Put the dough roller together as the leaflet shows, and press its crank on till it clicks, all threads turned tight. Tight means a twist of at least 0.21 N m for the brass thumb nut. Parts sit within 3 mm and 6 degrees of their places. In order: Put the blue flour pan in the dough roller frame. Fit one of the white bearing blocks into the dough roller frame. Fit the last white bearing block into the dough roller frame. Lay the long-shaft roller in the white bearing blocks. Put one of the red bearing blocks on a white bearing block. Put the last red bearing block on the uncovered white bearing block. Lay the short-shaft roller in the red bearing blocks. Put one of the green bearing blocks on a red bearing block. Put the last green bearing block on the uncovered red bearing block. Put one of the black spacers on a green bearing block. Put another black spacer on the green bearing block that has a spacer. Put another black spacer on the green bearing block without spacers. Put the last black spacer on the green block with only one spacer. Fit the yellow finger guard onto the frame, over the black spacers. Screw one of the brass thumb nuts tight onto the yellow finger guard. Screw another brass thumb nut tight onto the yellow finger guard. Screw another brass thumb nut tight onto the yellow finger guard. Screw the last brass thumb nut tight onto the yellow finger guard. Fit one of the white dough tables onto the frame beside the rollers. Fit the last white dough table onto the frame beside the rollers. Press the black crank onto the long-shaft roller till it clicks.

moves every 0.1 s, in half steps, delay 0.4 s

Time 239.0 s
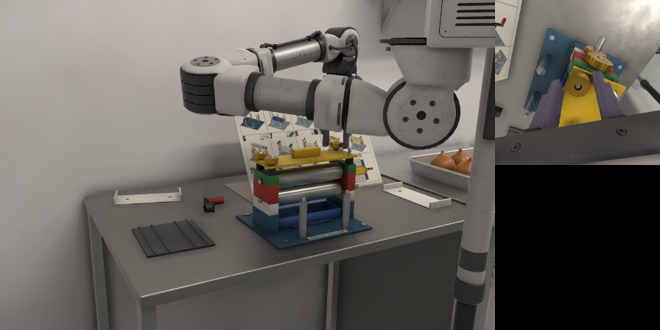C514 R551558520499600500594500465037e483517465

R500500500502384499500
R500498500501384502500e504458488
R500500500500384500500
R500500500500382500500e508458488
R500500500500382500500
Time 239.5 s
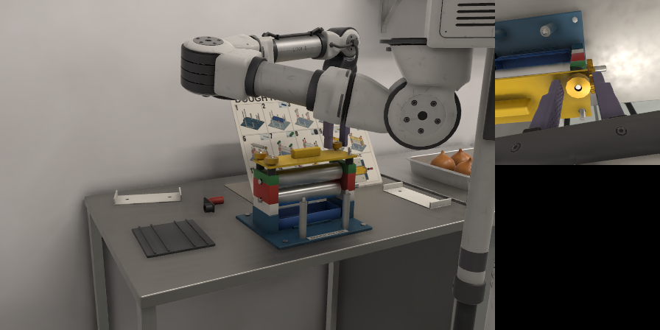C514 R551559520500600499577501564037e483508462

R500500500501384502500
R500500500500384500500e501492497
R500500500500384500500
R500500500500384500500e498506501
R500500500501384502500e501500502
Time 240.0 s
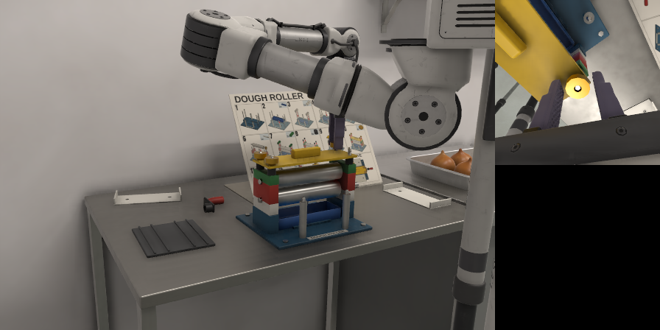C514 R551559520500600499482501598037e485497459

R500500500502384499500e499512503
R500500500500384500500
R500500500500384500500e499506503
R500500500501384502500
R500500500500384500500e498504501
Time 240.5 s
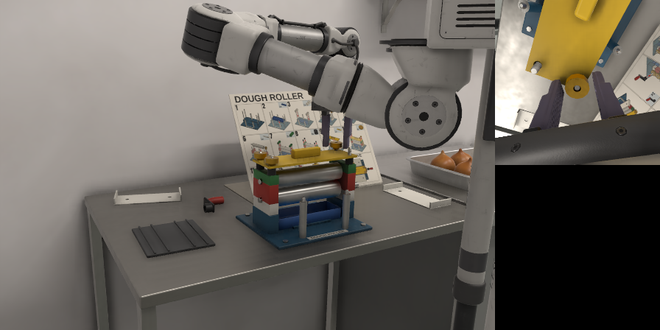C514 R551559520499600499406500533037e486496459

R500500500500382500500e498504501
R500500500502390499500
R500500500500430500500
R500500500500474500500
R500500500500496500500
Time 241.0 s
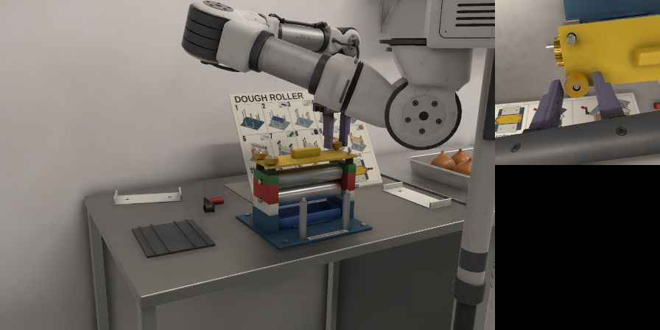C514 R551559520499600499424499435037e486495459

R500500500
hold
R502500499500502500463
R500500500500504500500
R500500500500506500500
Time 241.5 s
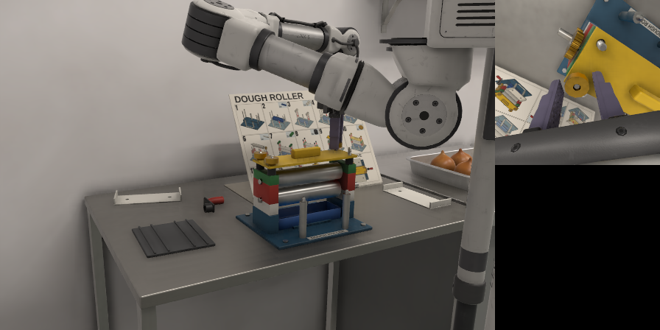C514 R551559520500600499468499405037e486494458

R500500500500506500500
R499500498500514500500
R499500498500552500500
R499500498500592500500e492532507
R499500498500612500500
R499500498498616501500
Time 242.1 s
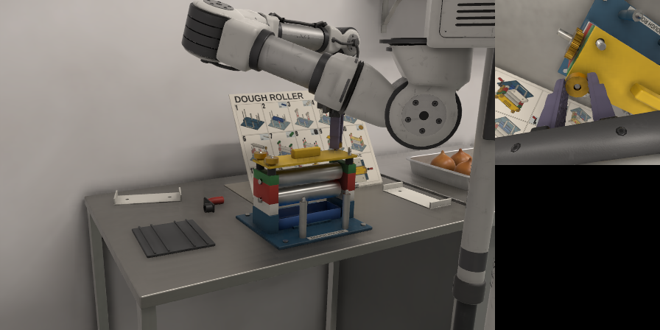C514 R551559520500600499464499407025e486495459

R499500498498616501500e493540511
R499500498500616500500
R499500498498616501500
R499500498498616501500e495534508
R497500499498616501500
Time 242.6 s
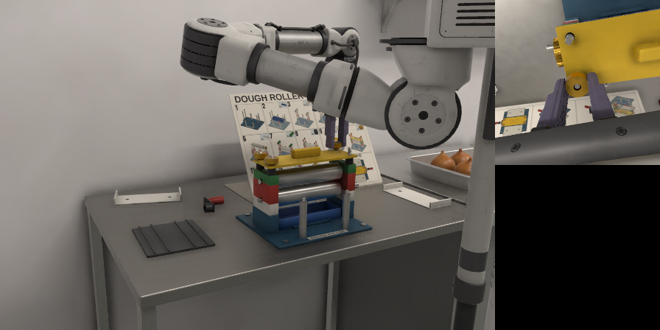C514 R551559520499600500410499457025e484503461

R497500497498616501500e500520506
R497500499500616500500e501494497
R497500499498616501500
R497500499498616501500e500512504
R497500499498616501500e499494498
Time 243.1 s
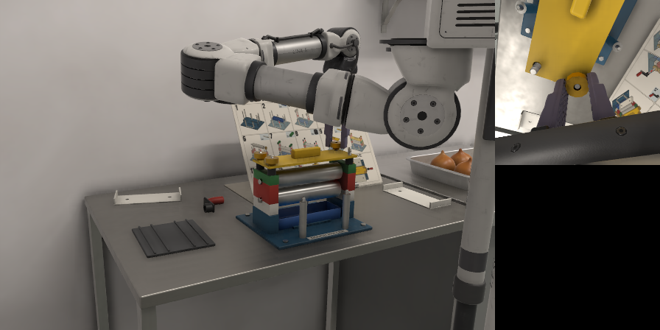C514 R552559520499600500418500557025e483513463

R497500499498616501500e499492496
R497500499498616501500e497504499
R497498499498618501500e499494498
R497498499498618501500e500496500
R497498499498616501500e499510503
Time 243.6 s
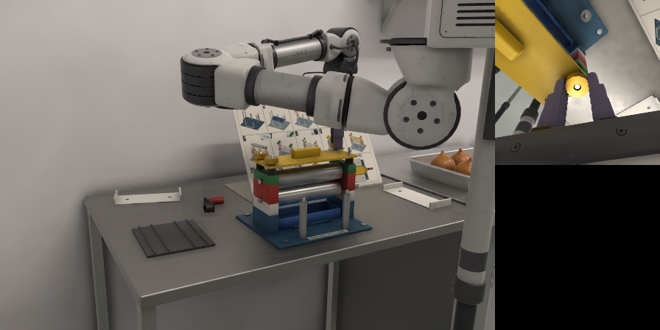C514 R552559520500600500508500600025e483513464

R497498499498616501500e499492498
R498498501498616501500e500492500
R498498501500616500500
R498498501500616500500e501526508
R498498501500608500500
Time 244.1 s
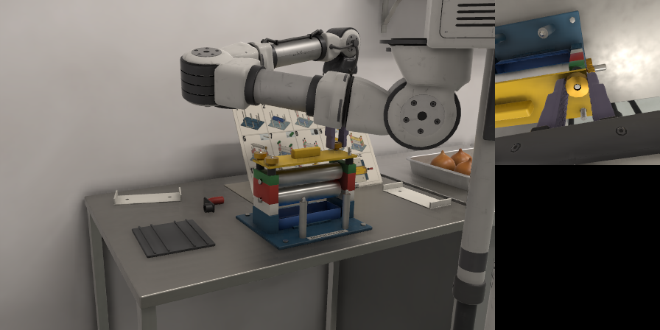C514 R552559520500600500591500542025e483515464

R498498501500570500500
hold
hold
hold
R498498501500496500512
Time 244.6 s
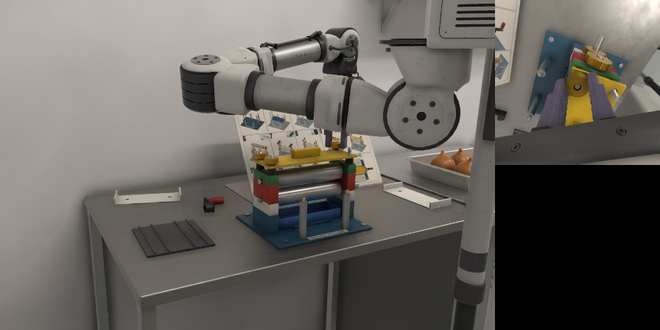C514 R551559520500600500583500444025e483518465

R498498501500494500500
R498500501500492500500
R498500501500484500500
R500500500500448500500e500480496
R502500499500408500500
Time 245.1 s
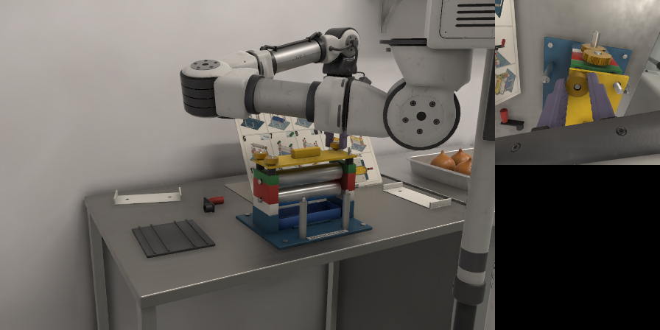C514 R551559520500600500576500435025e483519465

R500500500500388500500e501466491
R500502500500384500500
R500500500500384500500e503462490
R500500500500384500500
R500500500500384500500e505462492
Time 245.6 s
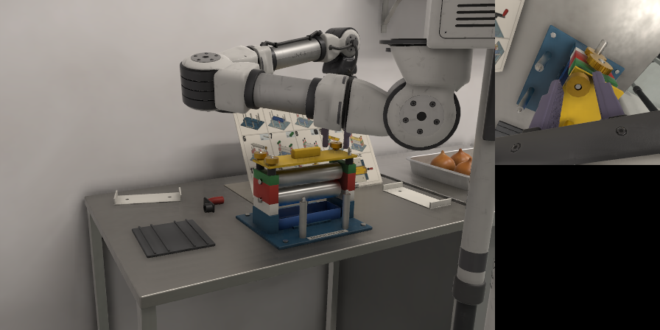C514 R551559520500600500597500476037e483516464

R500500500500384500500
R500498500501384502500e505460490
R500500500500384500500e508456488
R500500500500386500500
R500500500500386500500e511458490
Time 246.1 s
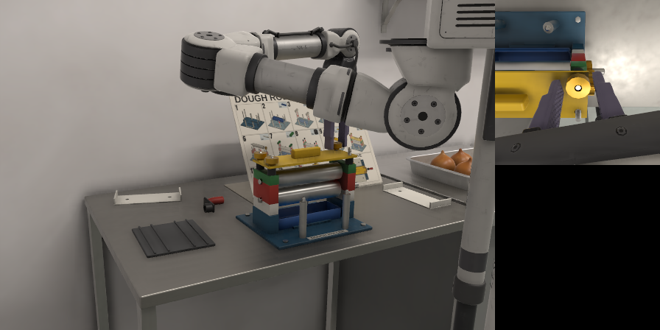C514 R551559520500600499569501572037e483507462

R500500500500384500500e503486497
R500498500501384502500
R500500500500384500500e498504501
R500500500500384500500e500502500
R500500500500384500500e502496499
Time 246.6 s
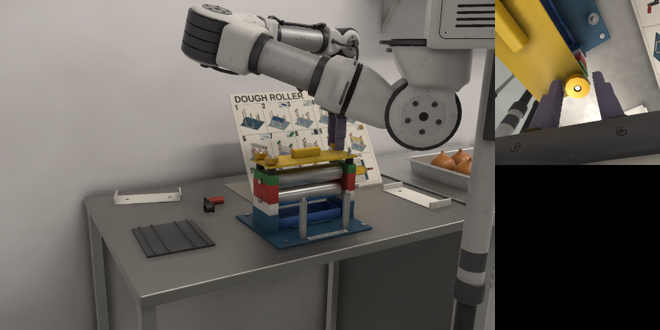C514 R551559520500600499472501596037e486496459

R500500500501384502500e498502501
R500500500501384502500e498504501
R500500500500384500500e496510501
R500500500500384500500
R500500500502384499500e497506499
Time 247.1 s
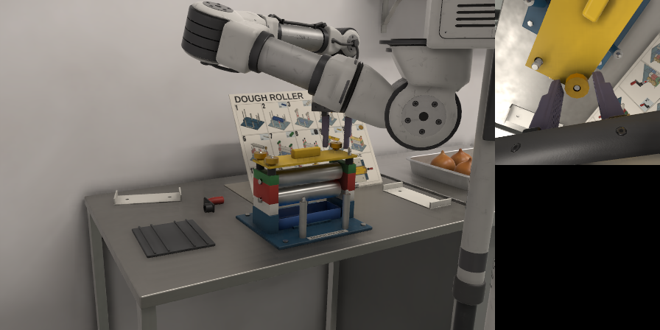C514 R551559520499600499403500524037e486495459

R500500500500384500500
R500500500500384500500e500502500
R500500500501384502500e500498500
R500500500500392500500
R500500500500432500500
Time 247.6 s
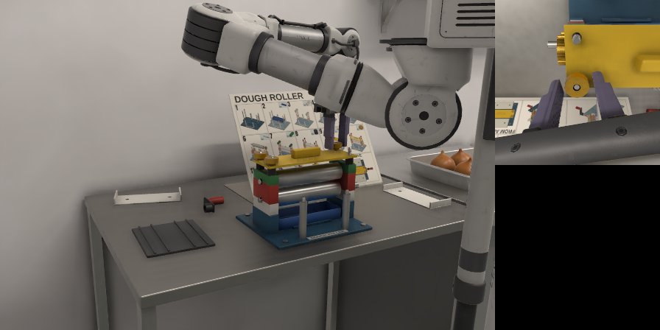C514 R551559520500600500431499428037e486496459

R500500500500474500500
hold
hold
R500500500500504500463
R500500500500506500500
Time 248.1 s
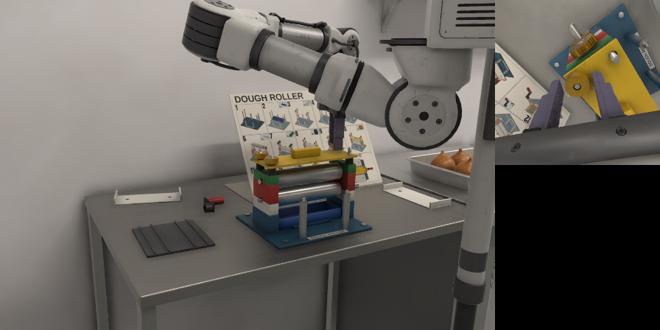C514 R551559520499600499507499400037e486494459

R500500500500506500500
R500500500500514500500
R500500500500552500500
R500500500500592500500e489534506
R500500500500612500500
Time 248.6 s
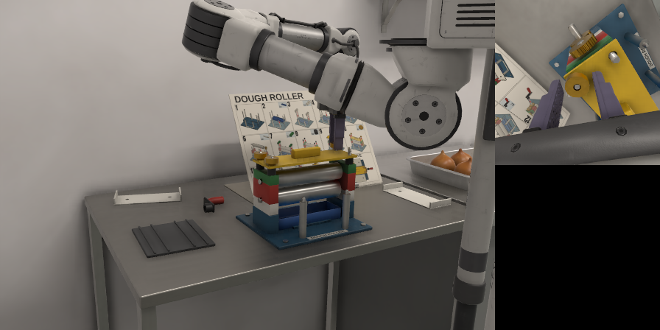C514 R551559520500600499505499400033e486494459

R499500498500614500500
R499500498500616500500e492538507
R499500498500616500500
R499500498498616501500
R499500498498616501500e495536508
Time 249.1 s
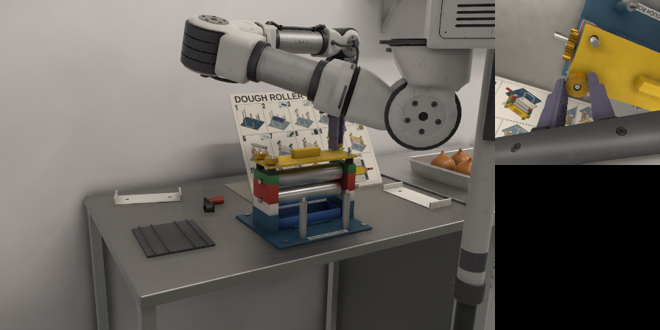C514 R551559520499600500442499418025e485501460

R499500498498616501500
R499500496498616501500e499532509
R497500497498616501500e499500498
R497500497498616501500e501490497
R497498497498616501500
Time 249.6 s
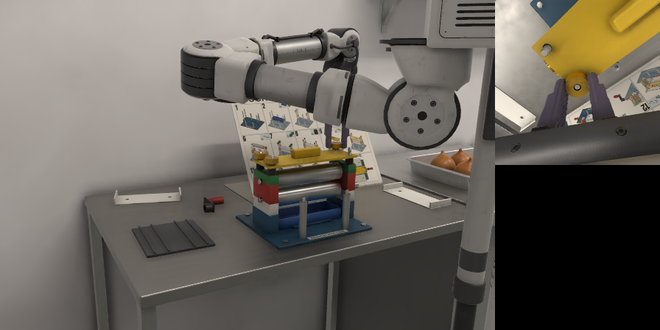C514 R552559520499600500400499509025e483511463

R497498499498616501500e499492498
R497498499498616501500e502486499
R497498499498614501500e501500502
R497498499498616501500e499492498
R497498499500616500500e501488497
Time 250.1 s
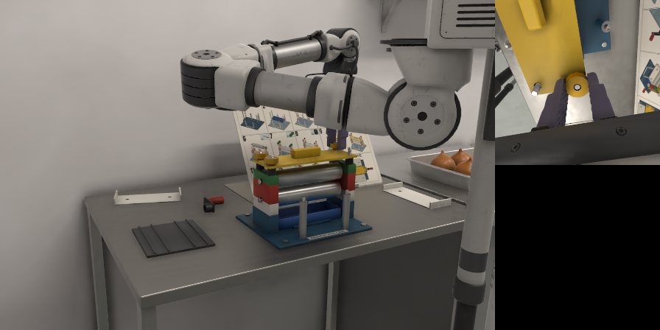C514 R552559520500600500459500591025e483515464

R497498499500616500500
R496498500500616500500e501494497
R497498499500616500500e501490497
R498498501500614500500e501504502
R498498501500616500500e503494501
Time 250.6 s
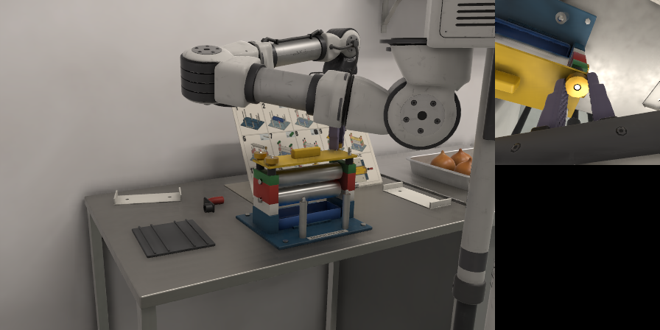C514 R552559520500600500558500582025e483513463

R498498501500616500500e502490499
R498498501500616500500
R498498501500608500500e500522506
R498498501500570500500
hold
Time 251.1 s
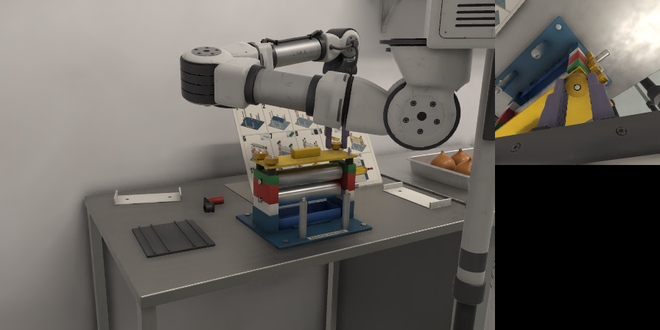C514 R552559520500600499600500491025e483514463

hold
hold
R500498500500496500512
R500498500500494500500
R498498501500492500500
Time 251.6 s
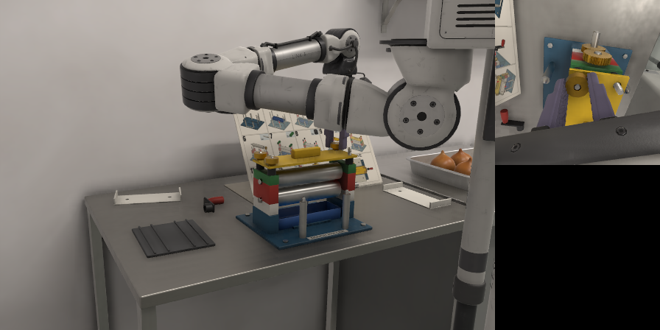C514 R551559520500600500575500434025e483517464

R498500501500484500500
R500502500500448500500
R502502499500410500500e499474492
R502500499500390500500
R500500500500386500500e503462490
R498500501500384500500
